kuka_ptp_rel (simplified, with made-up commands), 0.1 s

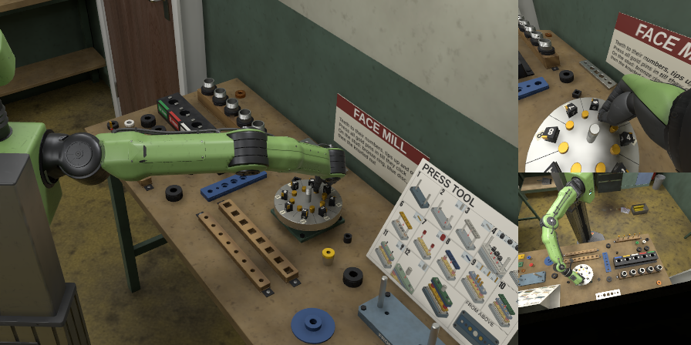R joints -49 95 52 36 127, 383 -683 885, 15 29 -95, 89 -45 1, 0, tips 15 40 125, 17 51 126, 6 43 69, -10 41 61. Torso joints 666. Base. Camera -1043 -579 2063, 78 3 -62, 4 -100 -1

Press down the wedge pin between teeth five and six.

PTP_REL {A1 0.28, A2 0.32, A3 -1.56, A4 2.95, A5 -0.38}
GRIP(0.4)
SET_torso({t1 -4.1})
